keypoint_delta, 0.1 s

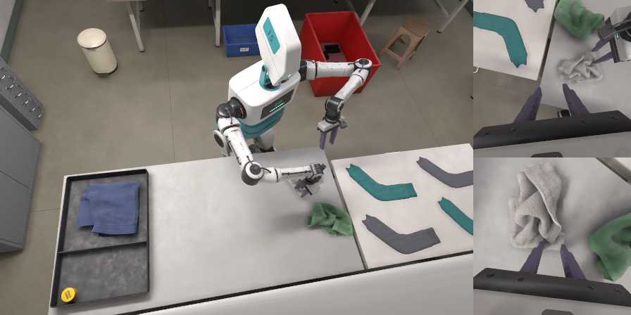R 434 1405 522, 0 100 -1, 52 0 -85, 44. L 556 1250 728, 15 95 -27, -86 0 -50, 55. Base. Camera 1429, 6 89 45, 100 -7 0

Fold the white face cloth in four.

R500503500 B500500500
